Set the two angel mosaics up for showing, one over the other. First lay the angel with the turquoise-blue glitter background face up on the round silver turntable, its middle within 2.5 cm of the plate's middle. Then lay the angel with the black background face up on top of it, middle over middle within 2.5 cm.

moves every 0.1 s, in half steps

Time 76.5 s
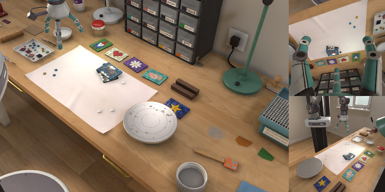C544 R434646477500600500492500600119t500431623i559534623m441534623e410553438

R499500498t500501500i499500500m501500500
R509502500500506500500t500503501i496498502m504498502
R525508505500514500500t500512503i485491504m515491504
R543518510500524500500t500504501i495497502m505497502
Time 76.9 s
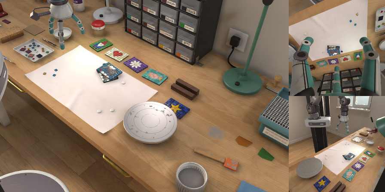C544 R437647478500600499499501600106t500439625i551530626m449530626e412554439

R558530514500532500500t500510502i486492503m514492503
R569546517502536499500t500499499i501501499m499501499
R577560520502538499500t500507501i491495501m509495501
R577572520502538499500t500493497i510506496m490506496
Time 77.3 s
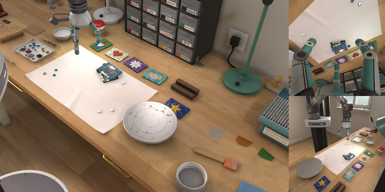C544 R451658482499600499525501597094t500443626i545526627m455526627e421566444

R574580519502538499500
R562582516502536499500
R551580513502534499500
R536574509504530498500t500499500
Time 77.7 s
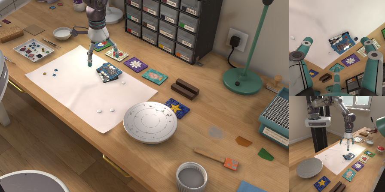C544 R464675486499600499548501588116t500435623i556532623m444532623e431586448

R522564505504526498500
R511548504502520499500
R504534500502516499500
R502520499502510499500
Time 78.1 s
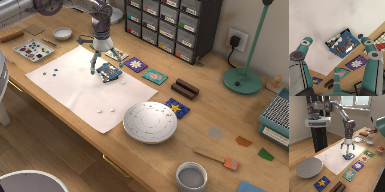C544 R466684487500600499559501581116t500435623i556532623m444532623e433597449

R499510498
hold
hold
hold
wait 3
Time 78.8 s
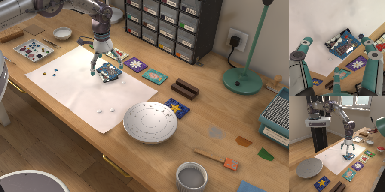C544 R466685487500600500560500580116t500435623i556532623m444532623e433598449

R498496496
hold
R496498497
hold
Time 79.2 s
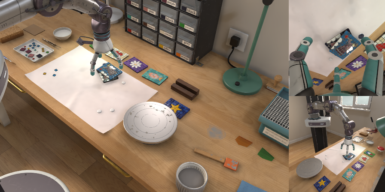C544 R466685487500600500560500580116t500435623i556532623m444532623e433598449

hold
R498506496
R498520496
R498530496
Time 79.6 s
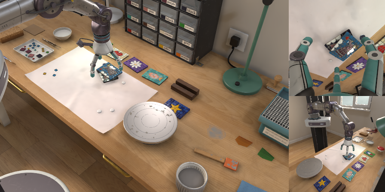C544 R466688486500600500560500580116t500435623i556532623m444532623e433599449

R498532496
R498528496
R499522498
R499514498
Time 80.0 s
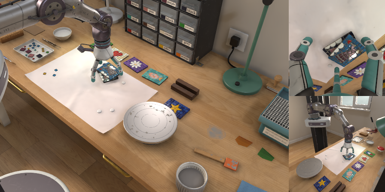C544 R466694486500600500560500580116t500435623i556532623m444532623e434605449

R498508496
R499502498
hold
hold
R496500497t500501500i499500500m501500500
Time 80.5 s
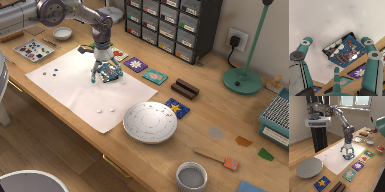C544 R466695486500600500560500580116t500435623i556532623m444532623e434606449

R496504497t500513500i490494500m510494500
R499508498
R499506498t500510500i491495500m509495500
Rt500497501i499499501m501499501
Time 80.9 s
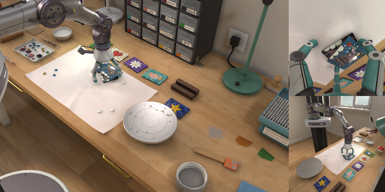C544 R466696486500600500560500580099t500447623i550529623m450529623e434607450

Rt500497501i494496502m506497502
Rt500498501i493496502m507496502
Rt500504500i490495501m509495501
Rm509495501
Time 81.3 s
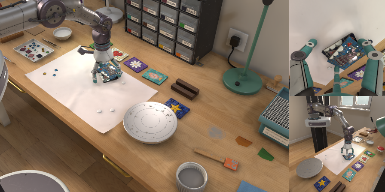C544 R466696486500600500560500580100t500445624i550529623m451528624e434607450

hold
hold
R498496496
R498490496
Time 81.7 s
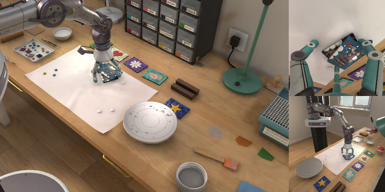C544 R466696486500600500560500580097t500448624i549528623m451528624e434607450

R499482498
R499474498
R499470498
R498472496
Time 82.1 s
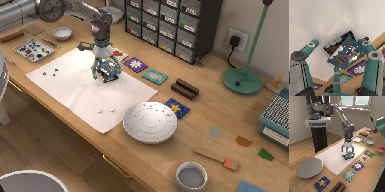C544 R466691486500600500560500580097t500448624i549528623m451528624e434603449

R499478498
R497484499
hold
R498496496
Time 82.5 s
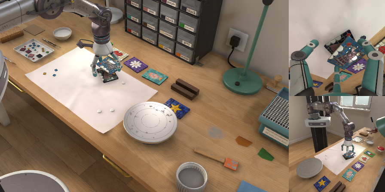C544 R466688486500600500560500580097t500448624i549528623m451528624e433600449

hold
hold
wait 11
R502488490500502500500
R506476481500504500500
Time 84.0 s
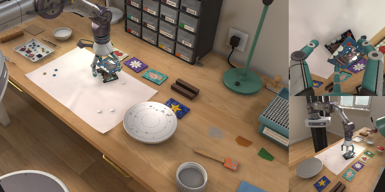C544 R466688486500600500561500579097t500448624i549528623m451528624e434599449

R513468469500508500500
R522464454500512500500
R531462436500516500500
R539464420499520503500
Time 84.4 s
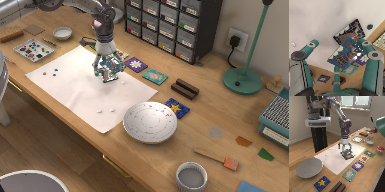C544 R471681477500600500567500574097t500448624i549528623m451528624e437590444

R544468409499524503500
R549474402499526503500
R549480397500526500500
R551484396500528500500
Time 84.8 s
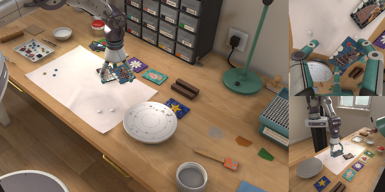C544 R481676457499600499579501561097t500448624i549528623m451528624e443583432

R551488396499528503500
R551492396499528503500
R551498396500528500500
R550504399500528500500
